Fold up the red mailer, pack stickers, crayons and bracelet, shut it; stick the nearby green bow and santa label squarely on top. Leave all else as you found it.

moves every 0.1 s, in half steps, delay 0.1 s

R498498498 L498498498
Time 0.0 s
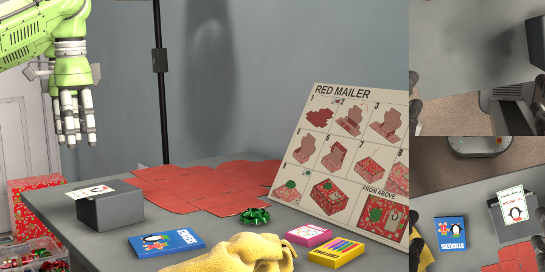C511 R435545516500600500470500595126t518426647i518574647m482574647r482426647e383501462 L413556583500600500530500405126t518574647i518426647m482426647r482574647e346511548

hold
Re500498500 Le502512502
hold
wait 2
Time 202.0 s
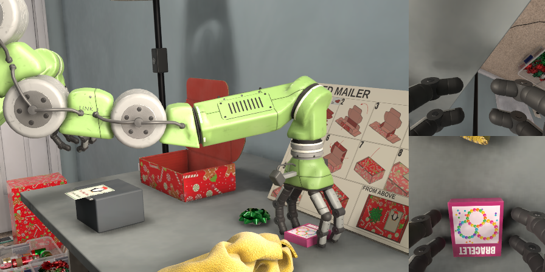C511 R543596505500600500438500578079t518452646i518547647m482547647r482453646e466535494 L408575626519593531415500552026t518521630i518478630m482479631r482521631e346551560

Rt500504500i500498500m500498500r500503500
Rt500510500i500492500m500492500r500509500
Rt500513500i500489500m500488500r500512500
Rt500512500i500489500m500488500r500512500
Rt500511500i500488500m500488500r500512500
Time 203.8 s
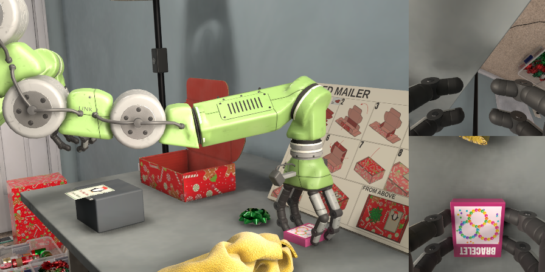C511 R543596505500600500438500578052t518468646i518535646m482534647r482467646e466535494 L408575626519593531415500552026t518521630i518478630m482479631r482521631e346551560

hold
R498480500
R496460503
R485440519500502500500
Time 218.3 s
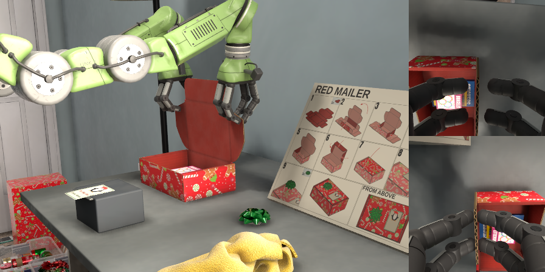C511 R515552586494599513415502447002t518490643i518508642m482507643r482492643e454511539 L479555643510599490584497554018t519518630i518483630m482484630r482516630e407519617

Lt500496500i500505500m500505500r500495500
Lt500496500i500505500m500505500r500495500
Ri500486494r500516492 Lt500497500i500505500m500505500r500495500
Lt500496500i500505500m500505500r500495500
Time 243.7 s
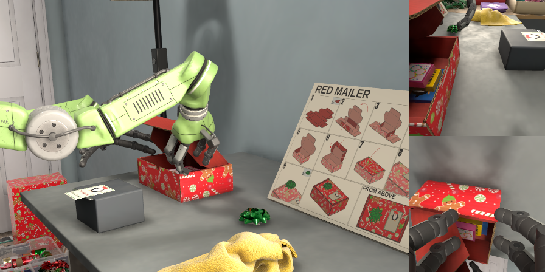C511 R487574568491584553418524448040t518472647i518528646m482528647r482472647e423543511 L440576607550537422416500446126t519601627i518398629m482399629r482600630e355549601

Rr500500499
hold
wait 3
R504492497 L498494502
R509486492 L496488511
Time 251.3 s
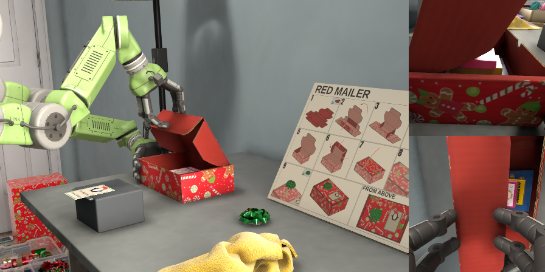C511 R474552603543586527427551455040t518471647i518527646m482528646r482472645e411543533 L467590625552524418416500446126t518582640i518419641m482419642r482582641e384544627

R516542507476500537500i500499500m500498500
R513546506478500534500
R506524501486500523500t500501500i500499500m500499500r500501500 Lm500534508
R495526493494500511500t500499500i500501500m500501500r500499500
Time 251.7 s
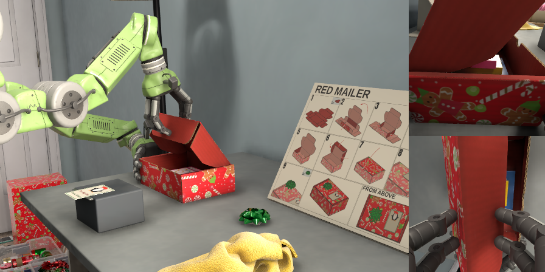C511 R476559604522597513418526449042t518471647i518529647m482529647r482471647e419533539 L467590626552524418416500446126t519582641i518419641m482419642r482582641e384544627

R488530490500500502500m500501500 Lt500487505m500533508
R490526490502500498500
R495514493
hold
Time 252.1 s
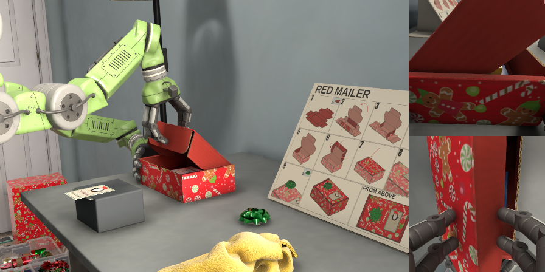C511 R474563603520597512417523449046t518470647i518531647m482531647r482470647e419534539 L467590625552524418416500446126t519582641i518419641m482419641r482582641e384544627

Rm500498500
Rt501501500m500497500
R499508496502500498500t501497500i500501500m500501500r500497500
R497522494503500493500i500502499
R497532492505500491500t500496499r500497499
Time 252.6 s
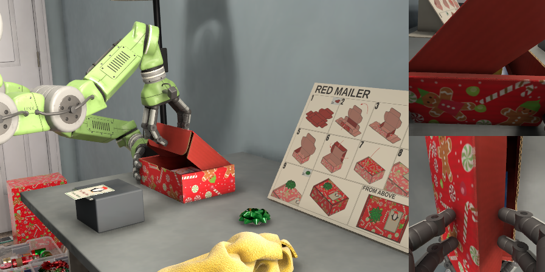C511 R474565602521597513417525449048t519468647i518532647m482533647r482468647e419535538 L467590625553524418416500446126t519582640i518419641m482419641r482582641e383544627

R497532492507500491500t500498500r500499500 Li500527509m500534509
R497528494507498493500t499497500i500503500m500502500r500497500
R497528494505498493500
R497524494503500493500r500497500
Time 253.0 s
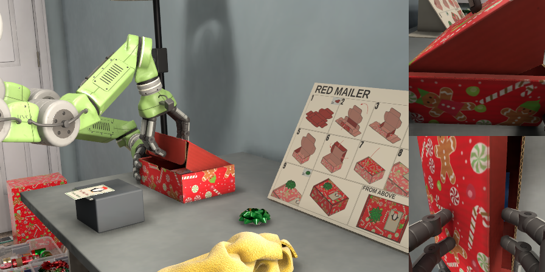C511 R473571602526595517419531450056t518464646i518536646m482536647r482465646e415542535 L467590625552524418416500446126t519582640i518419641m482419641r482582641e384544627

R493522493
R488516490t500496500i500503500m500502499r500495500
R484510489497500505500m500502499
R481504485494500511500
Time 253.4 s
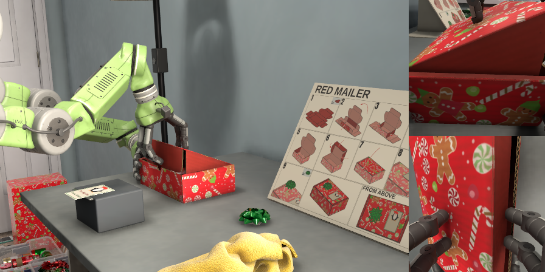C511 R471574601528594517420533450065t518460646i518540646m482540646r482459646e413545532 L467590625552524418416500446126t519582640i518419641m482419642r482582641e384544627

R479498483493500516500t500502500i500497500m500497500r500503500
R477496482491500516500t500509500i500491500m500491500r500512500 Lt500487505i500526508m500535509
R476496480489500516500r500513499
R477496482487500519500t500503500i500498500m500498500r500504500
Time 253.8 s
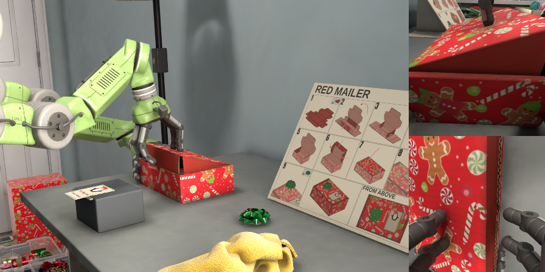C511 R467574598519598512417522448059t518461647i518536646m482535646r482461646e413542532 L467590625552524418416500446126t519583640i518420641m482420642r482583641e384544627

R479498485484500525500t500493500i500506500m500506500r500493500
R481502487481500532500r500494500
R484502489481500532500
R488506490482500527500t500501500i500499500m500499500r500503500
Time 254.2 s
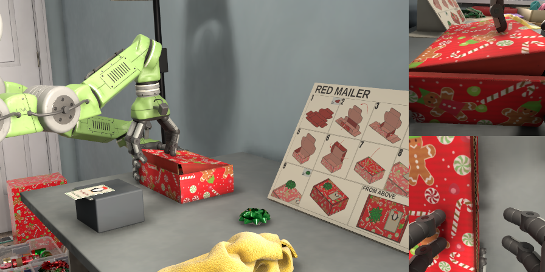C511 R463574595501600501415501447066t518457647i518539646m482538646r482454646e416534535 L467590625552524418416500446126t519583640i518420641m482420642r482583641e384544627

R490512492486500523500t500501500i500499500m500499500 Li500523507r500464510
R495516493491500516500t500497500i500503500m500503500r500501501e519472515
R495516495t500497500e509484507
R497510496t500498500
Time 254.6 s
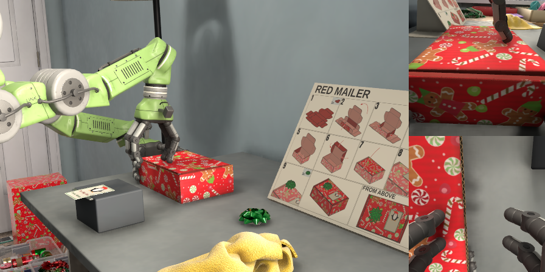C511 R461576593487599492416485448067t518457647i518539646m482539646r482454646e421526539 L467590625552524418416500446126t519583640i518420641m482421642r482583641e384544627

hold
hold
hold
R499494496 Lt500493503i500511505m500517506r500482507
R501484492502500498500t500503500i500497500m500497500r500503500 Lt500499500i500500501m500500501r500500501
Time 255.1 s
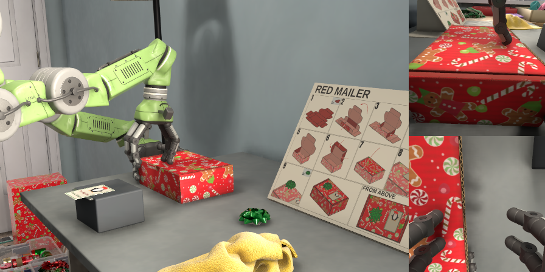C511 R461577593487599492416485448072t518455647i518542646m482542646r482453646e421526538 L467590625552524418416500446126t518583640i518420641m482420642r482583641e384543628

R507474481508500486500t500509500i500491500m500491500r500509500 Lt500501500i500499500m500499500r500501500
R511470470514500475500t500512500i500488500m500488500r500512500 Lt500501499i500500499m500499499r500501499
R512468461517502471500t500512500i500488500m500488500r500512500 Lt500502499i500500499m500499499r500500499
R514470461519502468500t500512500i500488500m500489500r500512500 Lt500502498i500499498m500498498r500501498
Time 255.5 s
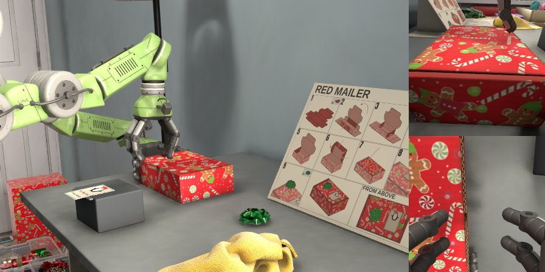C511 R462573590496600498415495447056t518463647i518535646m482534646r482461647e417528533 L467590626552524418416500446126t518586638i518417640m482418641r482587639e384543627

R514472461517502469500t500512500i500490500m500490500r500512500 Lt500510493i500488494m500487492r500510493
R514474463516502473500t500505500i500495500m500496500r500511500 L496498503i500484491m500487492r500511493
R508482476509500482500t500505500i500497500m500497500r500505500 L487492519504502501500i500489494r500508495
Rt500502500m500499500 L474482537507502503500
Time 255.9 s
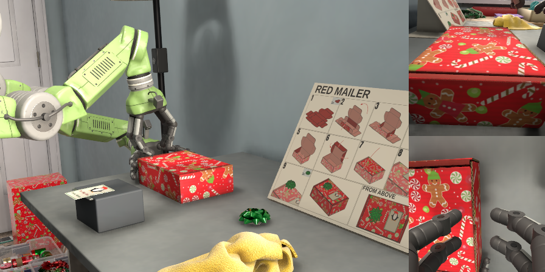C511 R466567583518598511416521450031t518476647i518523646m482523646r482475647e409537522 L467590626552524418416500446126t518594632i518407635m482408635r482594634e384543628

Rt500507498i500491498m500491498r500508498 L468470548509502507500m500498499e489486520
R500500500500500500500t500501500i500499500m500499500r500502500 L466462549512504508500
L470442548516502509500
Rm500503501 L469428546520502513500
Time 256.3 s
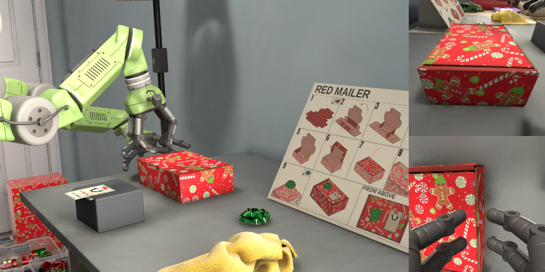C511 R467566582521597512417524450021t518481646i518518646m482518645r482481646e408538521 L461585635550531419415500448126t518596631i518403632m482403632r482596633e381540631

L469420546525502514500
L473424541523502514500
L482452525514500510500
L493480509
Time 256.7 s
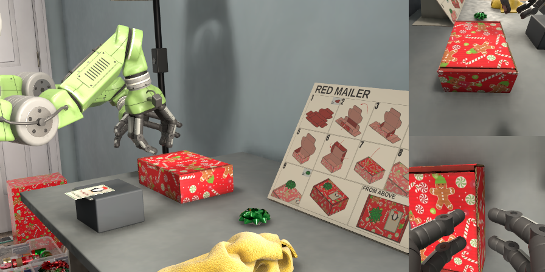C511 R467566582521597512417524450025t518479647i518521646m482521646r482479647e408538521 L456572644546546424415501448126t518596631i518403632m482403632r482596633e378532632

hold
hold
hold
R497498496 Lt500497503i500503503m500503502r500498502
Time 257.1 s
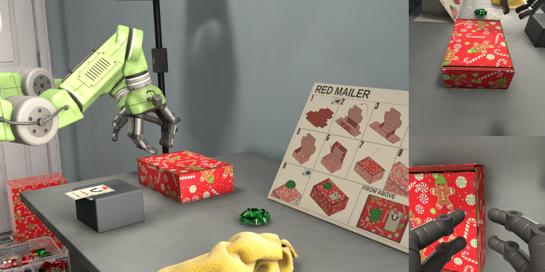C511 R467566582521597512417524450026t518479647i518521646m482521646r482479647e408538521 L454568647545550426415500448126t518596631i518403632m482403632r482596633e378530632

L497498496t500490508i500510507m500510507r500491507
Lt500483513i500518512m500518512r500483512
Lt500482512i500519512m500519512r500481512
Li500514508m500514508r500486508
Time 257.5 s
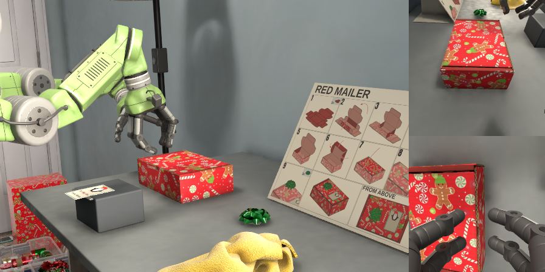C511 R466566582521597512417524450026t518479647i518521646m482521646r482479647e408538521 L454568646545550426415500448126t518583642i518415641m482415641r482585641e378530632

Lt500494503r500492504
hold
hold
hold
B497494500
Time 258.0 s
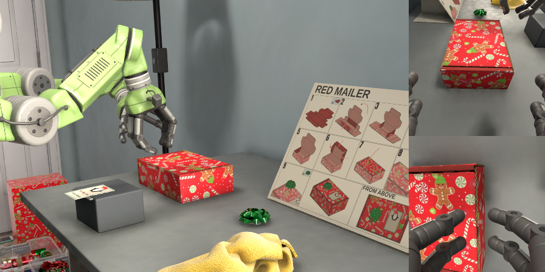C511 R466566582521597512417524450026t518479647i518521646m482521646r482479647e408538521 L454568646545550426415500448126t518574647i518425646m482425646r482575647e378530632

B491485500
B484473500
B477463500
B472454500
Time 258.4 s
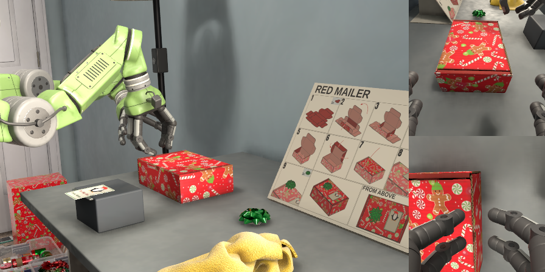C511 R466566577521597512417524450026t518479647i518521646m482521646r482479647e408538515 L454569641545549426415499448126t518574647i518425646m482426647r482574647e378530626

B469448500
B467444500
B465443500
B466444500
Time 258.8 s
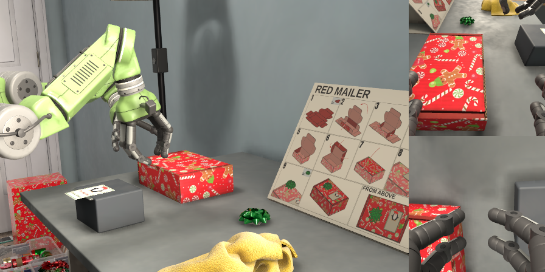C511 R466566551521597512417524450026t518479647i518521646m482521646r482479647e407538490 L453568615545550426415500448126t518574647i518425646m482426647r482574647e377530601

B468446500
B471451500
B475459500
B480468500
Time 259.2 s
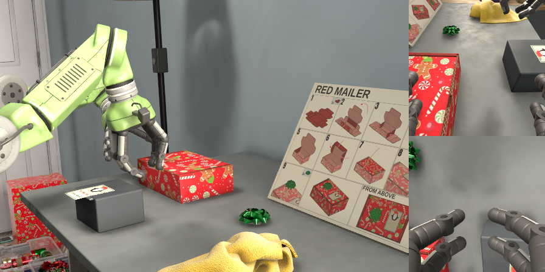C511 R465566525521597513417524450026t518479647i518521646m482521646r482479647e407538464 L453568589545550426415500448126t518574647i518425646m482426647r482574647e377530576

B487479500
B494490500
hold
hold
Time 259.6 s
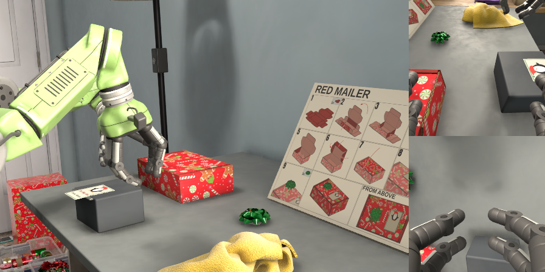C511 R465566513521597513417524450026t518479647i518521646m482521646r482479647e406538453 L452568577545550426415500448126t518574647i518425646m482426647r482574647e376530564

hold
hold
hold
hold
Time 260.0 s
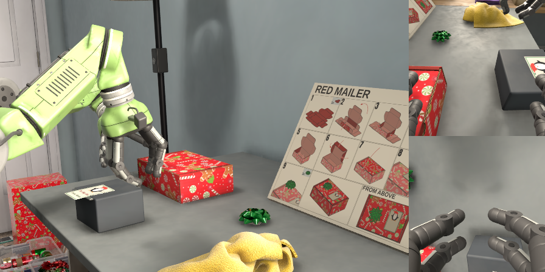C511 R465566514521597512417524450026t518479647i518521646m482521646r482479647e406538453 L452569579545550426415500448126t518574647i518425646m482426647r482574647e376530564

hold
hold
hold
hold
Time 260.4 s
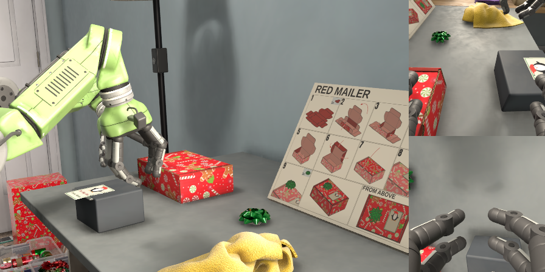C511 R465566514521597512417524450026t518479647i518521646m482521646r482479647e406538453 L452568578545550426415500448126t518574647i518425646m482426647r482574647e376530564

R486498500510522500500 L496496501510508496500t500496500i500505500m500505500r500495500
R472498503521542502500 L496494503517516491500t500490500i500511500m500510500r500490500
R465498506527552503500 L495492505520520488500t500489500i500512500m500512500r500489500
R465500506527552503500 L494492503521520490500t500490500i500511500m500511500r500489500
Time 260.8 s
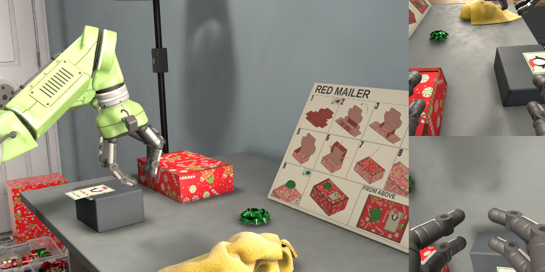C511 R462566515522596516410527464026t518479647i518521646m482521646r482479647e404539451 L452568579542553426412505453121t518569647i518431647m482431647r482569647e377529565

R467500506527552503500 L495492505521518490500t500493500i500511500m500511500r500489500
R467500506527552503500 L497494505519518491500t500494500i500511500m500511500r500489500
R467498506527552503500 L495494505518520489500t500495500i500511500m500511500r500489500
R465498506527552503500 L495494505520520488500t500494500i500511500m500511500r500489500
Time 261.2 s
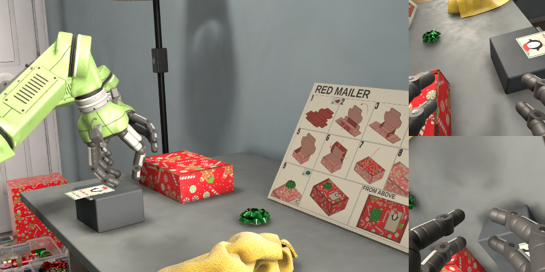C511 R455566516528593525404528506026t518479647i518521646m482521646r482479647e397541444 L451567580537560429407517467095t518557647i518446647m482446647r482555647e379528565

R465500506527552505500 L495494505521520490500t500493500i500512500m500511500r500489500
R465500506525552506500 L495492505521520490500t500492500i500512500m500511500r500489500
R465500506525552504500 L495492505521520490500t500491500i500512500m500512500r500489500
R465500508527552503500 L495494505521518490500t500491500i500512500m500512500r500488500
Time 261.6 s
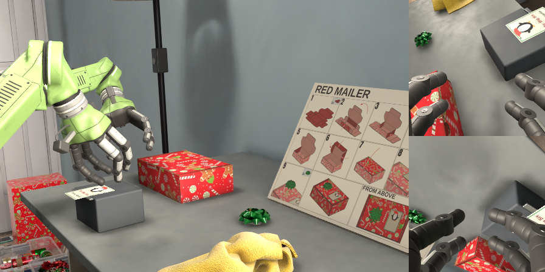C511 R448565518536588530413520545026t518479647i518521646m482521646r482479647e392543439 L450567582531567433405528484073t518549647i518460647m482459647r482541647e380526565

R465500508527552503500 L495494505520518488500t500491500i500512500m500512500r500488500e503494493
R467500506527552503500 L494494503520520488500t500490500i500512500m500513500r500487500
R467500506529550505500 L494494503521520490500t500488500i500512500m500512500r500487500
R467500508532548509500 L495494505521520490500t500488500i500506500m500506500r500494500
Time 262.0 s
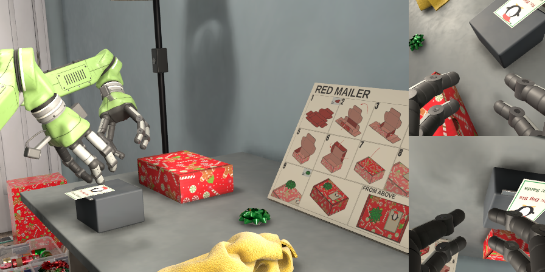C511 R442565520546584531437507577026t518479647i518521646m482521646r482479647e389543434 L449566584528574439407537502047t518537647i518474647m482473647r482527647e380525564

R469500507535544514500 L495492505521520490500t500487500i500505500m500505500r500495500
R468500505537542516500 L494494503521520490500t500496499i500503499m500503499r500497499
R468500504539540515500e498542490 L494494503518518489500t500495498i500511497m500511497r500488497e496482489
R468498505539540515500e499546494 L495494505518518489500t500497500i500501500m500501500r500499500e495476493
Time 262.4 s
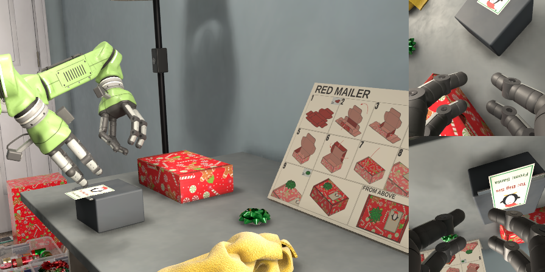C511 R435565522550580535466481592026t518479647i518521646m482521646r482479647e388544430 L448565585525581447412542521025t518523647i518482647m482481647r482519647e380527562

R470498505539540515500 L495494505521520490500i500498501
R470498505539540515500 L495492505521520490500t500497501e496498487
R468500505540542517500 L492494503521520490500r500502500
R468500505540542517500 L492494503521520490500
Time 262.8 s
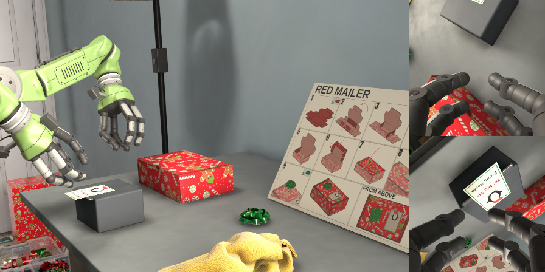C511 R429565524552574542496453588026t518479647i518521646m482521646r482479647e388550428 L447564587525586455419544539020t518520647i518483647m482483647r482517647e379524560

R468500505539540515500 L494494503521518490500
R469500507539540515500 L497494505520518488500
R469500507539540515500 L495496505518520489500
R469500507539540515500 L495496505519520491500
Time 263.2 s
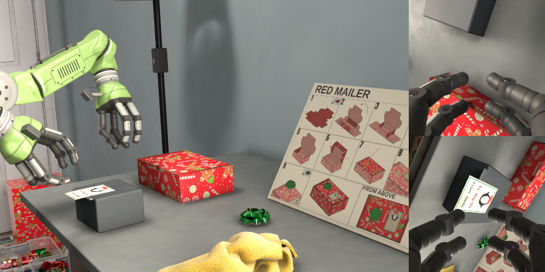C511 R423565526557568546527432569026t518479647i518521646m482521646r482479647e388551425 L446564588526590465429543556020t518518647i518483647m482483647r482518647e378527557

R468502505539542515500 L493494505521520490500
R471504507539540515500 L492494503521520490500
R475508506537536512500 L492494503520520488500
R479516506527526505500 L494496503518518489500
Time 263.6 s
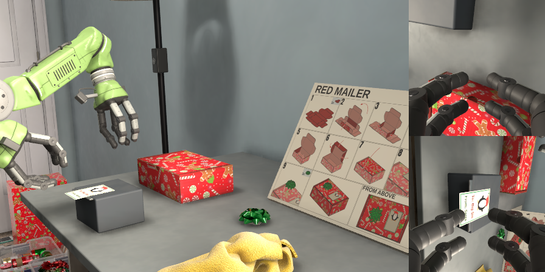C511 R417565527564562546550422536026t518479647i518521646m482521646r482479647e389552427 L445563590528592474441538571020t518518647i518483647m482483647r482518646e376531555

R489536506508506490500 L495494505519518491500
R497552507490488477500 L495496505519518491500
R500540502488486480500 L496496503513512494500
R500514498494492491500
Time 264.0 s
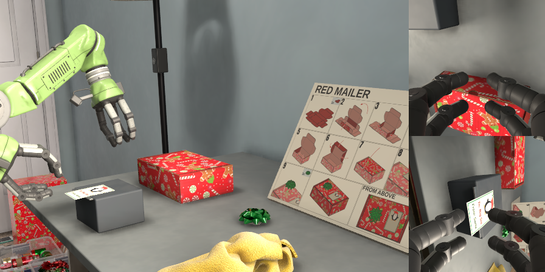C511 R415572529570555546548416526026t518479647i518521646m482521646r482479647e389555427 L444562592533593482454532583020t518518647i518483647m482483647r482518646e374535553

hold
hold
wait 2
R500500500
hold
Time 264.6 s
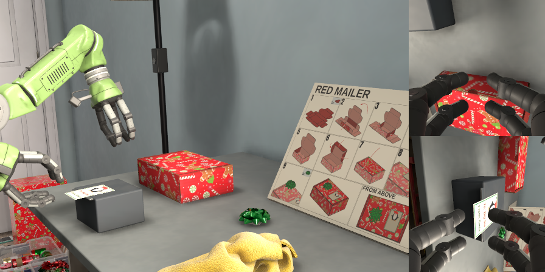C511 R415574529570553547544415530026t518479647i518521646m482521646r482479647e390555426 L444562592533593484456530585020t518518647i518483647m482483647r482518646e374536552

R498498500 L498498500
hold
hold
R500500498
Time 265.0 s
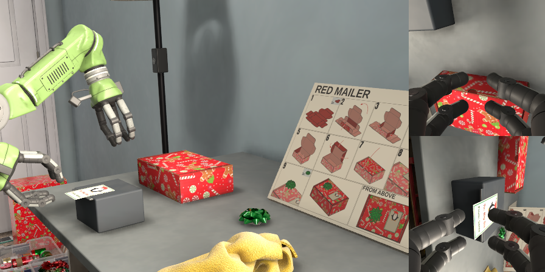C511 R415574530570553547544415530026t518479647i518521646m482521646r482479647e389555427 L444562592533593484456530585020t518518647i518483647m482483647r482518646e374536552

R506506497
R516518497
R522522498500502500500
R525520502
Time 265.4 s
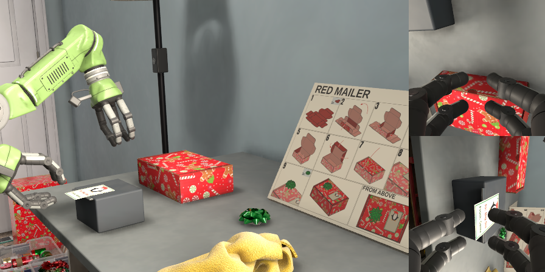C511 R416576530570553547544415530026t518479647i518521646m482521646r482479647e389556426 L444562592533593484456530585020t518518647i518483647m482483647r482518646e374536552

R521514506
R520506509
R520502511
R520500511
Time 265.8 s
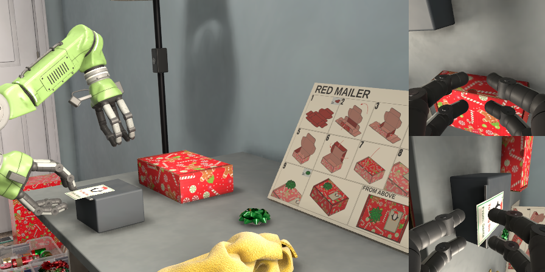C511 R421579531571553547544415529026t518479647i518521646m482521646r482479647e389556426 L444562592533593484456530585020t518518647i518483647m482483647r482518646e374536552

R516500507
hold
hold
hold
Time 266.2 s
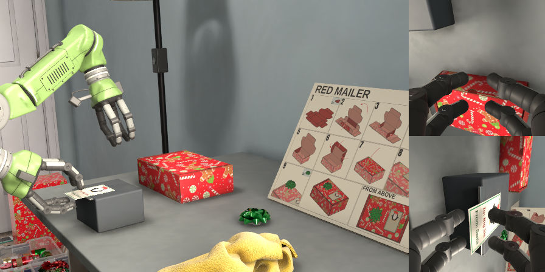C511 R424579533571553547544415530026t518479647i518521646m482521646r482479647e389557428 L444562592533593484456530585020t518518647i518483647m482483647r482518646e374536552

Rt500505500i500496500m500496500r500505500
hold
Rt500505500i500496500m500496500r500505500
Rt500505500i500496500m500496500r500505500
Rt500505500i500496500m500496500r500505500
